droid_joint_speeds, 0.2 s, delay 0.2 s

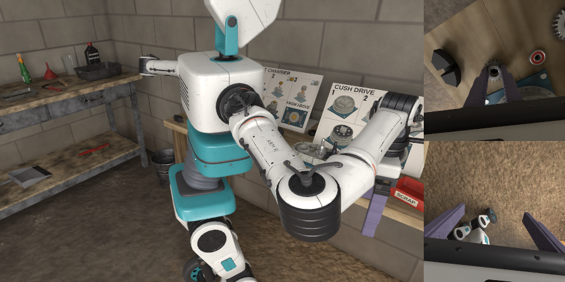R joints 118 98 -104 128 -85 103 -111, 291 -420 992, 0 0 -100, -63 -78 0, 128. L joints 93 134 -108 100 -95 75 70, 76 654 843, 0 0 -100, 97 24 0, 28. Torso joints 375. Base. Camera -177 -826 1460, 20 86 -47, 97 -24 -3

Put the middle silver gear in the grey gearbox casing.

[0.02, -0.01, 0.02, -0.01, 0.02, 0.03, 0.00, 0.00, -0.04, 0.04, 0.18, 0.06, 0.05, 0.14, -0.02, 1.00, -0.011, 0.000, 0.000, 0.00]
